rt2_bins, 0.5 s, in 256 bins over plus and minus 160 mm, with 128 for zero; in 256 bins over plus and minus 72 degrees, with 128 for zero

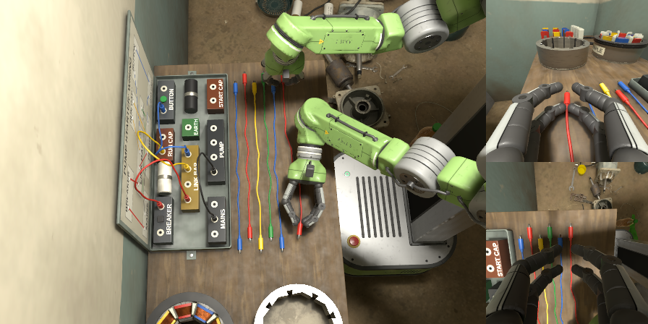R 420 -184 98, 0 -17 -99, -100 0 0, 13, tips 18 -14 147, 18 14 147, -18 14 146, -18 -15 147. L 388 182 41, 15 93 -33, 99 -16 -1, 13, tips 18 14 147, 18 -14 147, -18 -8 146, -18 9 145. Base. Camera 513 462 1274, 1 -33 -94, -100 2 -2

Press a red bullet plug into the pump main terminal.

0 127 128 127 126 128 128 229 128 128 128 128 128 128 128 128 128 128 128 128 132 125 143 80 132 134 229 128 128 128 128 128 128 128 128 128 128 128 128 128 128 128
